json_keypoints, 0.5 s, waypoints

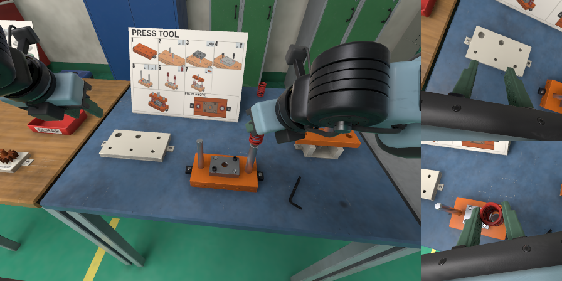R 510 -57 194, 58 26 -77, 40 -91 0, 30. L 493 323 207, 54 8 -84, 15 -99 1, 42. Base. Head 7 46. Camera 196 10 458, 69 8 -72, 12 -99 0
{"right": {"points": [440.0, -88.3, 286.0, 499.8, -34.2, 193.6, 520.2, -80.4, 193.6]}, "left": {"points": [428.6, 314.2, 307.3, 498.1, 293.1, 206.9, 488.7, 353.9, 206.5]}, "base": [0.0, 0.0, 0.000], "head": [0.120, 0.798]}

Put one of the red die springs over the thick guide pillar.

{"right": {"points": [438.8, -89.9, 233.3, 505.1, -48.3, 141.8, 513.4, -66.5, 141.7]}, "left": {"points": [428.5, 314.3, 307.3, 498.0, 293.1, 207.0, 488.7, 353.9, 206.5]}, "base": [-0.2, 0.1, 0.000], "head": [0.118, 0.797]}
